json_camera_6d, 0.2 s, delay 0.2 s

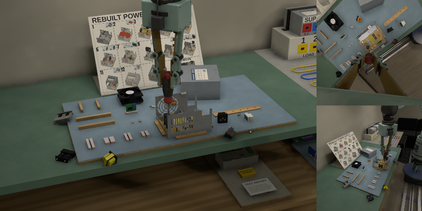R 29 -82 1475, 3 89 46, 87 21 -45, 30. Base. Camera 816, -3 -89 -46
{"arm": {"position": [0.029, -0.082, 1.475], "rotation": [0.499, -0.411, 0.763, 0.866, 0.209, -0.454], "gripper": 0.030}, "base": [0.000, 0.000, 0.000]}

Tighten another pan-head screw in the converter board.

{"arm": {"position": [0.029, -0.079, 1.474], "rotation": [0.921, -0.210, 0.329, 0.389, 0.425, -0.817], "gripper": 0.021}, "base": [0.000, 0.000, 0.000]}
